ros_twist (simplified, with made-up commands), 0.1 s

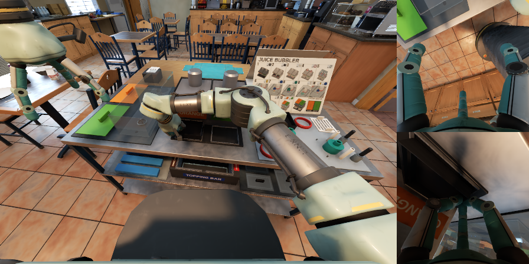R 559 105 45, 43 -15 -89, 0 99 -16, 0, tips 0 -8 144, 1 6 145, -8 4 142. L 403 322 320, 0 0 -100, 0 -100 0, 142, tips 0 82 147, 71 -41 147, -71 -41 147. Base. Camera 106 3 501, 69 0 -72, 0 -100 0

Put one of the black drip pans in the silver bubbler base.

right_twist: {linear: {x: 0.005, y: 0.000, z: 0.007}, angular: {x: 0.00, y: 0.00, z: 0.00}}
right_gripper: {position: 0.022}
right_thumb: {thumb_x: 0.000, thumb_y: 0.000, thumb_z: 0.000}
right_index: {index_x: 0.000, index_y: 0.000, index_z: 0.000}
right_middle: {middle_x: 0.000, middle_y: 0.000, middle_z: 0.000}
left_twist: {linear: {x: 0.000, y: 0.000, z: 0.000}, angular: {x: 0.00, y: 0.00, z: 0.00}}
left_gripper: {position: 0.142}
left_thumb: {thumb_x: 0.000, thumb_y: 0.000, thumb_z: 0.000}
left_index: {index_x: 0.000, index_y: 0.000, index_z: 0.000}
left_middle: {middle_x: 0.000, middle_y: 0.000, middle_z: 0.000}
cmd_vel: {linear: {x: 0.000, y: 0.000}, angular: {z: 0.00}}
